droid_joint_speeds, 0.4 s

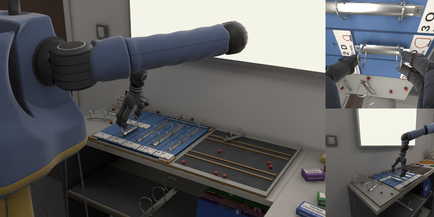R joints 96 36 -109 127 -57 -11 -1, 594 -17 868, 9 30 -95, -100 4 -9, 79, tips 0 -51 177, 15 50 178, -15 51 178. Torso joints 684. Base. Camera -735 -1113 1599, 77 52 -36, 56 -83 -1

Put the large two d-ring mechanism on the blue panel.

[-0.02, -0.01, -0.04, -0.01, 0.04, -0.04, 0.00, 0.58, 0.000, 0.000, 0.000, 0.000, 0.000, 0.000, 0.000, 0.000, 0.000, 0.003, 0.000, 0.000, 0.000]
